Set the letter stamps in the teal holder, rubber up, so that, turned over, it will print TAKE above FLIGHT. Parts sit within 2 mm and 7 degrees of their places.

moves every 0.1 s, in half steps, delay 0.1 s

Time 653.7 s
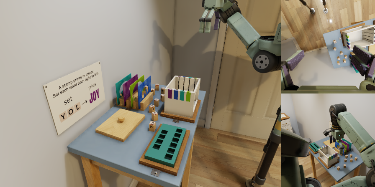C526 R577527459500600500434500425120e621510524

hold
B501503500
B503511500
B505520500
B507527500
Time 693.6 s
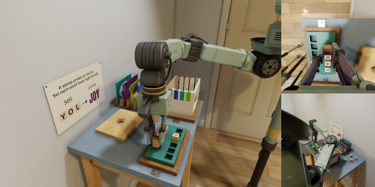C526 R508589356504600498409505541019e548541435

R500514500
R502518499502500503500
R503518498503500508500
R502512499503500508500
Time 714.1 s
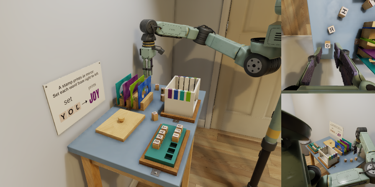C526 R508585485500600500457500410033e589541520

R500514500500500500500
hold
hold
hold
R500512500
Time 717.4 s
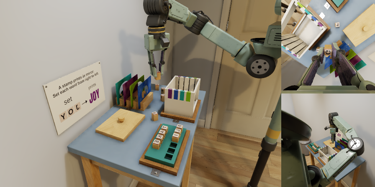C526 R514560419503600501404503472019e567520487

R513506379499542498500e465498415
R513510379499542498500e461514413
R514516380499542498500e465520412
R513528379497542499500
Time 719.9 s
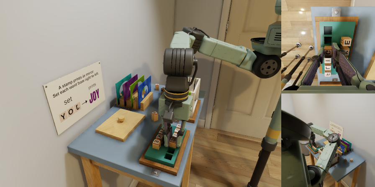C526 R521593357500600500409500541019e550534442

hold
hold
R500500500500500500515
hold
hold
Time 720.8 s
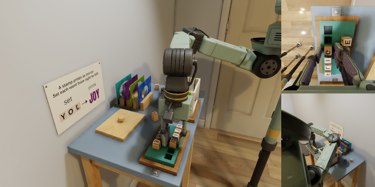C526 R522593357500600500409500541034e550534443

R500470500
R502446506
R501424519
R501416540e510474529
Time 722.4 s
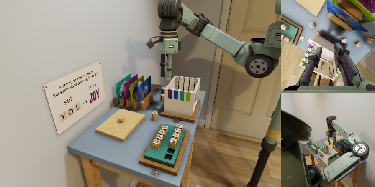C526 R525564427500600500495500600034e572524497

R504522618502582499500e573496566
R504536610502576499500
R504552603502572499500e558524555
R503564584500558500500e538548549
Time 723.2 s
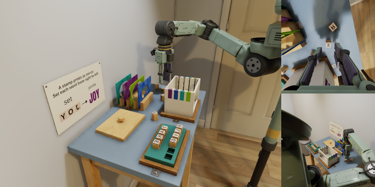C526 R526585463501600500574500568034e594533521

R500514500
hold
hold
R500510500
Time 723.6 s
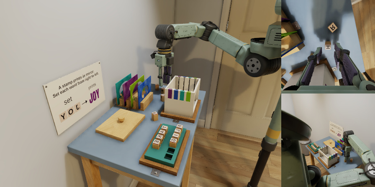C526 R526588463501600500574500567034e594535522

R500524500
R500534500
R500534500
R500528500
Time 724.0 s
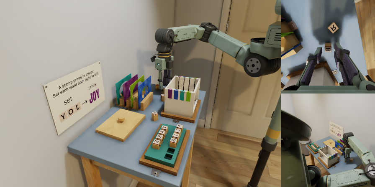C526 R526594463501600500574500567034e594537522

R500516500500500500481
R500508500
hold
hold
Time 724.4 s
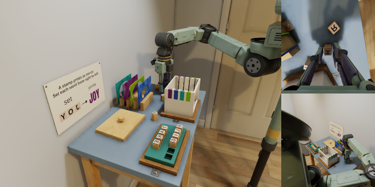C526 R526597463501600500574500567023e594538523

hold
hold
R500496500501500502495
R500480500
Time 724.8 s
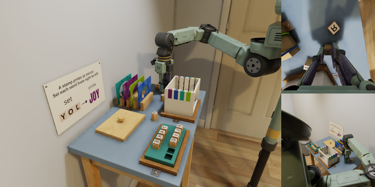C526 R526597463500600500574500567019e594538523

R499458498
R499432491499494498500
R498412479499486498500
R497400459500474500500
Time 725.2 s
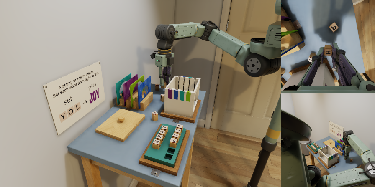C526 R526586462500600500572500570019e594534521

R497402437500462500500
R496420418500452500500e447478453
R492434402498444501500e436484444
R492454390498440501500e432486435
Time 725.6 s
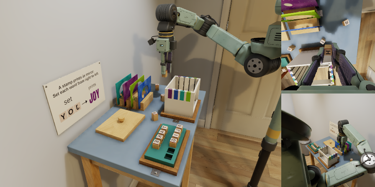C526 R525564444500600500542500591019e583526510

R493470385498442501500e431492429
R492482380497440499500
R491490379497440499500
R491498379498442501500
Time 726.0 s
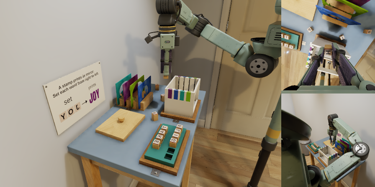C526 R523559418501600499497501600019e568525492

R492502380497442502500
R493506377496440501500
R491508379497440499500
R491512379497442499500
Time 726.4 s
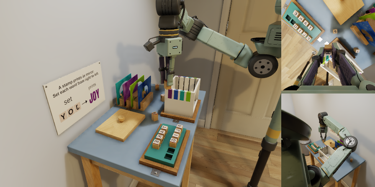C526 R521560391502600498453503588019e556526470

R490518381496444501500
R492528383496442501500
R491540386498442501500
R492556397498452501500
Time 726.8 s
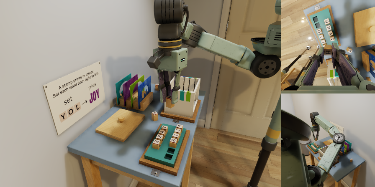C526 R520565369504600498424505564019e552530452

R493572413498462501500
R494582441498476501500
R496584465498486501500
R496566486
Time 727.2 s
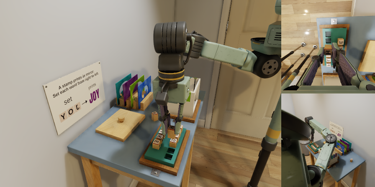C526 R519582351505600499409505542019e549540434

R499546498498498501500
R499522503
hold
hold
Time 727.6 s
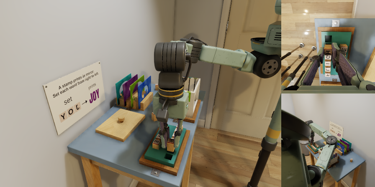C526 R518589351504600498409505541019e548543435

R500500500
hold
R500502500
R500506500
R500510500
R500514500
R500518500502500503500
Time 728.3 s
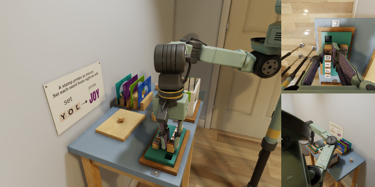C526 R518590351504600498409505541019e548543435

R502518499503500508500
R502510499503500508500
R500502500
hold
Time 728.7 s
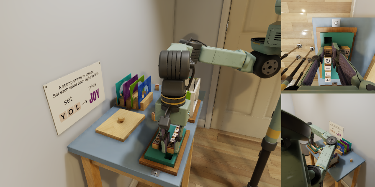C526 R519593351500600500409500541019e548544436

hold
R500500500500500500515
hold
hold
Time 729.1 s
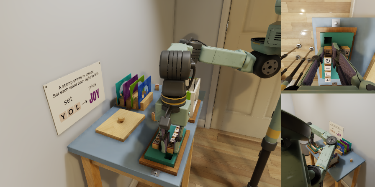C526 R519593351500600500409500541022e548544435

hold
hold
hold
R500496500
R500480500
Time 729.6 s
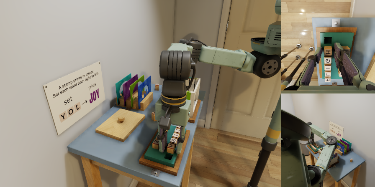C526 R519593351500600500409500541034e548544435

R499458503500502500500
R502432518500510500500e506474508
R503416537500522500500
R501418567502546499500
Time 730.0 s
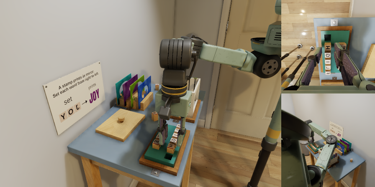C526 R519584352500600500410500544034e549540436

R502430593502568496500
R504448610502582496500
R505462619504590495500
R505474622504592492500
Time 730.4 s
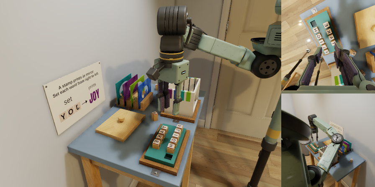C526 R519569371501600500440500580034e551531452

R506480624502592492500
R505486626502594492500
R504490625502592492500
R505494626500594493500
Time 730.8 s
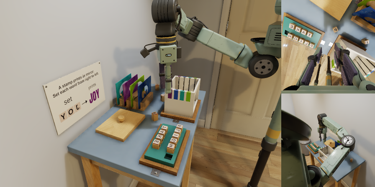C526 R521564401506600499514501599034e562524481

R505496626498594494500
R505500626498592494500e572494596
R504504618498584494500e559524588
R502512600498566497500e551530572
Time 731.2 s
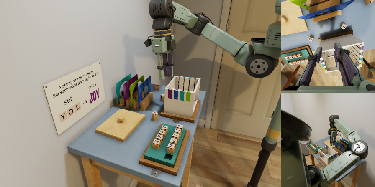C526 R522563429507599492574500567034e576524503

R500520579499544498500e542520552
R502538547502528499500
R501560519502518499500
R499580506
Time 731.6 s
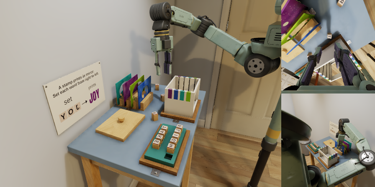C526 R523569443505599489592500540034e583529511

R499586503500502500500
R502570499
R502544499
R500522500
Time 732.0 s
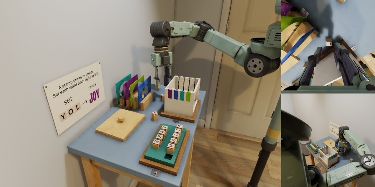C526 R523586443505599489592500538034e583535514

R500506500
hold
hold
R500510500
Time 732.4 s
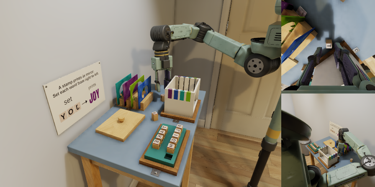C526 R523587443505599489592500538034e583535514

R500522500
R500530500
R498532501500498500500
R498526501
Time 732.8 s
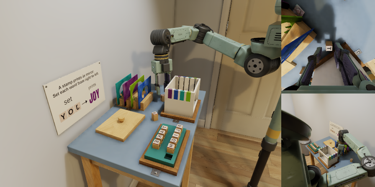C526 R523592443505599489592500538034e582537515

R500516500500500500481
R500508500
hold
hold
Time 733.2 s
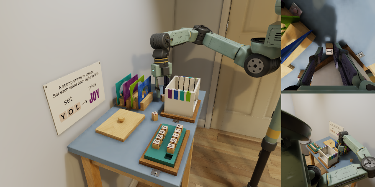C526 R522596443505599489592500539027e582539515

hold
hold
R500496500
R500478500500500500495e499498498
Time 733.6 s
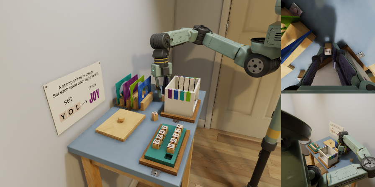C526 R522596443505599489592500539019e582539515

R500456500
R500430500
R500406500
R501394497
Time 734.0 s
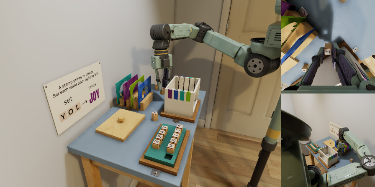C526 R522581443505599489592500539019e583533513

R501392494500498500500
R499412477500492500500
R497434452500484500500
R494460420500466500500e447490442
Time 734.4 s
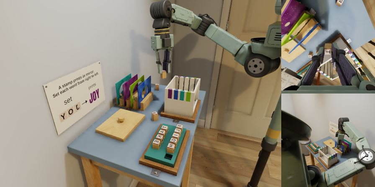C526 R522562440505599489591500542019e583525509

R492480395500446500500
R490494381500428500500
R490500374498418501500
R493504375497414502500
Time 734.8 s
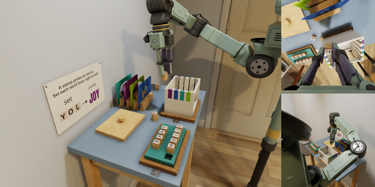C526 R520558416510599492563500578019e569524493

R493504377497414502500
R492504376497412502500
R492504376497412502500
R490506377496414501500
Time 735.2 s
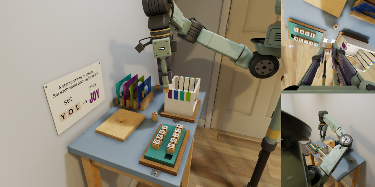C526 R519559389513599498502502600019e555527467

R492510376496412501500
R490522377496412501500
R492536383497414502500
R490556396497420502500
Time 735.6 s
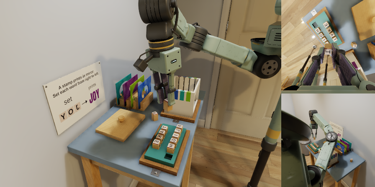C526 R517562362513599504440505580019e552531437

R490574410498430501500
R492586438498450501500
R496590465499470503500e497530485
R497572488498486501500
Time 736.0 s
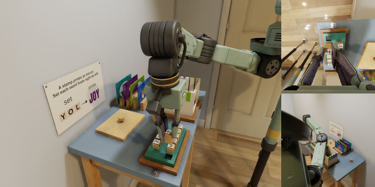C526 R516581345510599510410504543019e554540415

R497546499
R497524502
R498506501
hold
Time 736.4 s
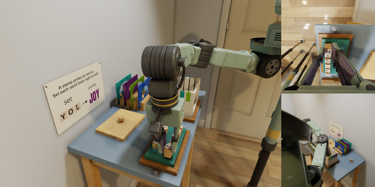C526 R515587344510599509409505542019e553542417

hold
R500502500
R500506500
R500516500
R500522500499500503500
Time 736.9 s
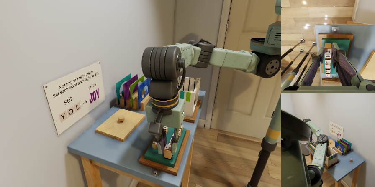C526 R515588344510599509409505542019e552542417

R502518499502500506500
R503512501503500508500
R503506501
hold
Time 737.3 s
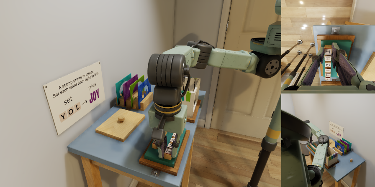C526 R516592344505599510409500542019e552543419

hold
R500500500500500500514
hold
hold
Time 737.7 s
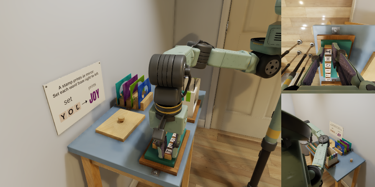C526 R516592344505599510409500542027e552543419

hold
R500496500
R500480500
R499456498
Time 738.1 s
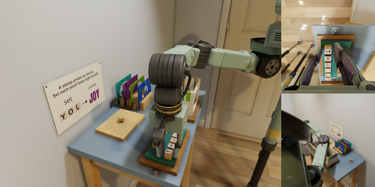C526 R516590345505599510409500542034e552543419

R494428502497500502500
R488408503493500504540
R484402508489500505540
R483408507486500507540
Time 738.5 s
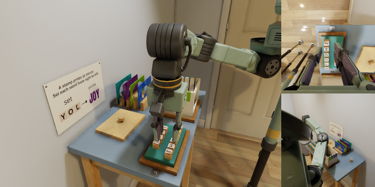C526 R514574345503600507409500542034e554536418

R484432506489500505540
R491454504494500502540
R496478501498500501540
R500494500501500502540
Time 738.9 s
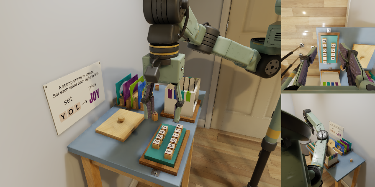C526 R511561346500600499409500542070e556529419

R500500500500500500540
hold
hold
hold
